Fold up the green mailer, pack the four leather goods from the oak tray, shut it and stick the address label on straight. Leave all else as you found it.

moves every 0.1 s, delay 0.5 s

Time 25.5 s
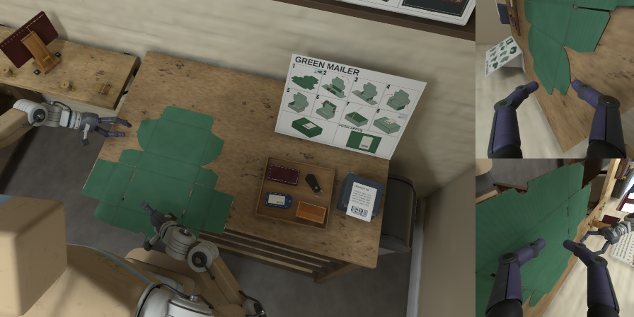C566 R427786331448562559447422534028t500477646i500522646e502752247 L397785403585553505447585497054t500536646i500465646e324718350

R502500498
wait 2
R500509499
R500518499
R500517499
R500511499
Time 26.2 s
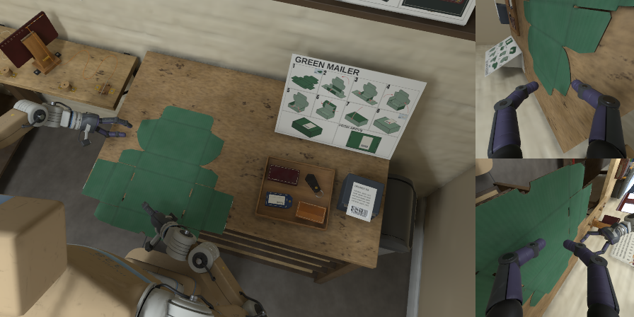C566 R428787331448562559447423534028t500477646i500522646e503752247 L398785403585553505447585497054t500536646i500465646e324718350

R500507499
R500507499 L502499498
R500505499 L511500496
Rt500496501 L521501494
Rt500495501 L527501493
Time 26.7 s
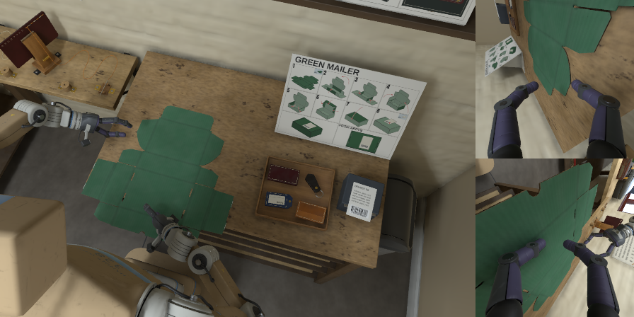C566 R428793331448562559447422534026t500479646i500522646e501753245 L398785403585553505447585497054t500536646i500465646e324718350

Rt500494501 L528502493
Rt500493502 L528502492
R499499499t500492502 L525501493
R500494501t500491503 L517500495
R501488503
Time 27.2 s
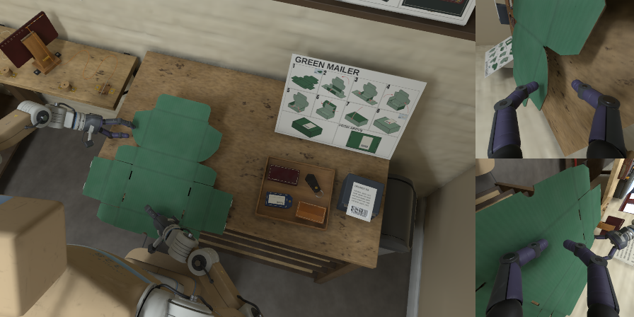C566 R428795331448562559447422534024t500481645i500522646e501753244 L403786401585553505447585497054t500536646i500465646e327720350

R501487509499501500500t500493502
R499488515498502501500t500497501
R497490522497503501500t500503499
R497493525496503501500t500505499
R497496523496503501500 Lt500499499
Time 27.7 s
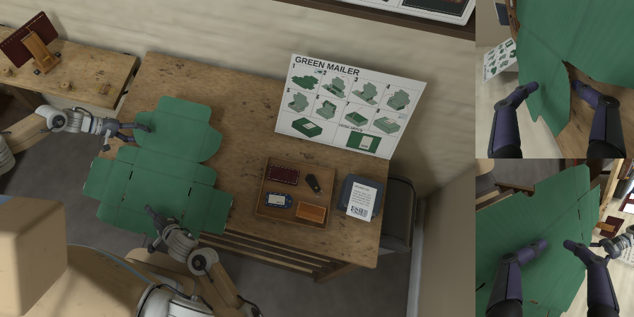C566 R428793332448562559447422534030t500475647i500522646e501753245 L415788399585553505447585497054t500536646i500465646e333721350

R498499518497502501500
R500504511
R501509506
R501511503
R501510502 L500497497501501500500
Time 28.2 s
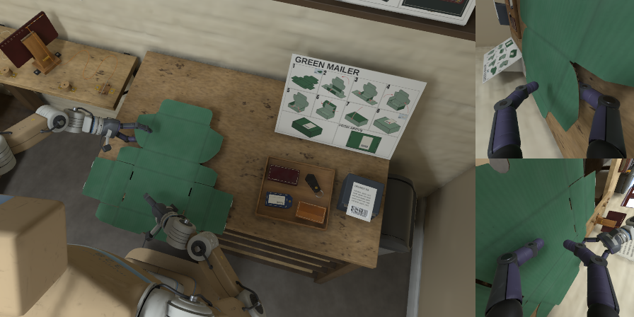C566 R427789342449564558450424541029t500476646i500522646e498753257 L415788399585553505447585497054t500536646i500465646e333721350

R501507501 L499490494506504500500t500499501
Rt500494502 L499484489512508499500
Rt500490503 L498483486515511499500
Rt500488503 L498485485516512499500
R500503500t500487504 L498488485516512499500e483492500
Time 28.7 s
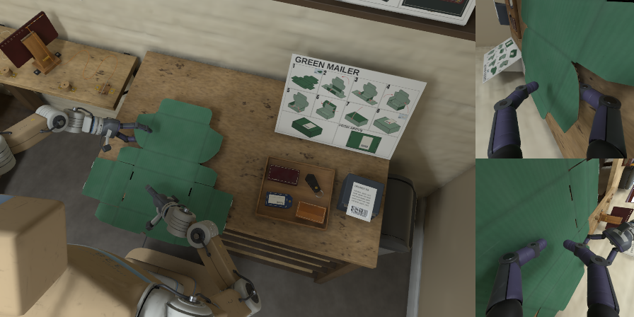C566 R427793346449564557451424542023t500482645i500522646e496753260 L415787399585553505447585497054t500536645i500465646e333721350

Rt500485504 L498490484516512499500
Rt500483505 L499492482515512499500t500497499
R500504500t500482505 L501494481515512500500
Rt500480505 L501496481515512500500
Rt500479506 L501497481515512499500t500495500
